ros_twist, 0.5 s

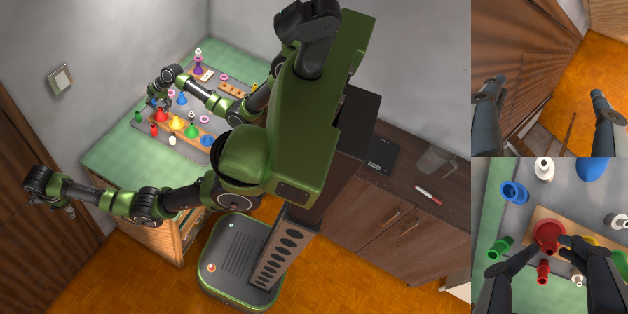R 633 -269 85, 0 0 -100, -91 -41 0, 29, tips 0 -25 146, 12 21 147, -12 21 147. L 707 354 145, 47 10 -88, -86 -18 -48, 126, tips 0 75 145, 12 -74 147, -12 -74 147. Base. Camera 4 596 1325, 14 -53 -84, -92 -39 9

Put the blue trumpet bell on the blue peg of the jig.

right_twist: {linear: {x: -0.022, y: -0.113, z: 0.077}, angular: {x: 0.00, y: 0.00, z: 0.00}}
right_gripper: {position: 0.047}
right_thumb: {thumb_x: 0.000, thumb_y: -0.004, thumb_z: 0.000}
right_index: {index_x: 0.000, index_y: 0.006, index_z: 0.000}
right_middle: {middle_x: 0.000, middle_y: 0.006, middle_z: 0.000}
left_twist: {linear: {x: 0.000, y: 0.000, z: 0.000}, angular: {x: 0.00, y: 0.00, z: 0.00}}
left_gripper: {position: 0.126}
left_thumb: {thumb_x: 0.000, thumb_y: 0.000, thumb_z: 0.000}
left_index: {index_x: 0.000, index_y: 0.000, index_z: 0.000}
left_middle: {middle_x: 0.000, middle_y: 0.000, middle_z: 0.000}
cmd_vel: {linear: {x: 0.000, y: 0.000}, angular: {z: 0.000}}
